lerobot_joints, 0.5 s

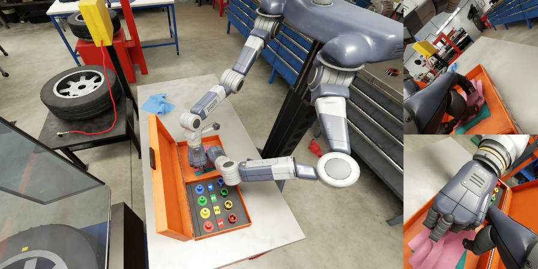R joints -35 61 -5 22 23 -72 -56, 505 172 68, -4 -27 -96, 0 96 -27, 29, tips 15 25 124, 24 69 125, 6 69 125, -10 40 66, -21 39 59. L joints 62 66 -113 77 -49 54 79, 429 171 67, 4 -28 -96, 0 96 -28, 30, tips 15 -25 124, 24 -69 125, 6 -69 125, -10 -40 66, -21 -39 60. Torso joints 679. Base. Camera 607 607 817, -15 -62 -77, -97 25 -1
{"right_j1.pos": -35.3, "right_j2.pos": 61.1, "right_j3.pos": -4.5, "right_j4.pos": 21.9, "right_j5.pos": 23.1, "right_j6.pos": -72.2, "right_j7.pos": -56.3, "right_grip.pos": 31, "right_thumb_x.pos": 14.9, "right_thumb_y.pos": 24.7, "right_thumb_z.pos": 124.4, "right_index_x.pos": 23.7, "right_index_y.pos": 69.0, "right_index_z.pos": 125.3, "right_middle_x.pos": 6.3, "right_middle_y.pos": 69.3, "right_middle_z.pos": 125.0, "right_ring_x.pos": -9.8, "right_ring_y.pos": 40.1, "right_ring_z.pos": 66.1, "right_little_x.pos": -21.0, "right_little_y.pos": 39.4, "right_little_z.pos": 59.4, "left_j1.pos": 62.4, "left_j2.pos": 65.7, "left_j3.pos": -113.0, "left_j4.pos": 76.5, "left_j5.pos": -48.7, "left_j6.pos": 54.1, "left_j7.pos": 78.9, "left_grip.pos": 31, "left_thumb_x.pos": 14.6, "left_thumb_y.pos": -24.7, "left_thumb_z.pos": 124.2, "left_index_x.pos": 24.0, "left_index_y.pos": -69.2, "left_index_z.pos": 125.1, "left_middle_x.pos": 6.5, "left_middle_y.pos": -69.3, "left_middle_z.pos": 125.0, "left_ring_x.pos": -9.9, "left_ring_y.pos": -40.1, "left_ring_z.pos": 65.9, "left_little_x.pos": -21.1, "left_little_y.pos": -38.8, "left_little_z.pos": 59.5, "t1.pos": 679.0, "forward.pos": 0.0, "left.pos": 0.0, "turn_left.pos": 0.0}

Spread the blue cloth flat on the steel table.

{"right_j1.pos": -30.7, "right_j2.pos": 50.9, "right_j3.pos": -0.2, "right_j4.pos": 47.7, "right_j5.pos": 27.9, "right_j6.pos": -81.9, "right_j7.pos": -55.5, "right_grip.pos": 40, "right_thumb_x.pos": 14.9, "right_thumb_y.pos": 19.7, "right_thumb_z.pos": 124.4, "right_index_x.pos": 23.7, "right_index_y.pos": 73.0, "right_index_z.pos": 125.3, "right_middle_x.pos": 6.3, "right_middle_y.pos": 73.3, "right_middle_z.pos": 125.0, "right_ring_x.pos": -9.9, "right_ring_y.pos": 40.3, "right_ring_z.pos": 66.5, "right_little_x.pos": -20.7, "right_little_y.pos": 39.5, "right_little_z.pos": 59.6, "left_j1.pos": 62.6, "left_j2.pos": 81.3, "left_j3.pos": -115.8, "left_j4.pos": 90.9, "left_j5.pos": -52.9, "left_j6.pos": 46.6, "left_j7.pos": 96.3, "left_grip.pos": 40, "left_thumb_x.pos": 14.6, "left_thumb_y.pos": -19.7, "left_thumb_z.pos": 124.2, "left_index_x.pos": 24.0, "left_index_y.pos": -73.2, "left_index_z.pos": 125.1, "left_middle_x.pos": 6.5, "left_middle_y.pos": -73.3, "left_middle_z.pos": 125.0, "left_ring_x.pos": -10.0, "left_ring_y.pos": -39.9, "left_ring_z.pos": 66.0, "left_little_x.pos": -20.8, "left_little_y.pos": -38.9, "left_little_z.pos": 59.5, "t1.pos": 679.0, "forward.pos": 0.0, "left.pos": 0.0, "turn_left.pos": 0.0}
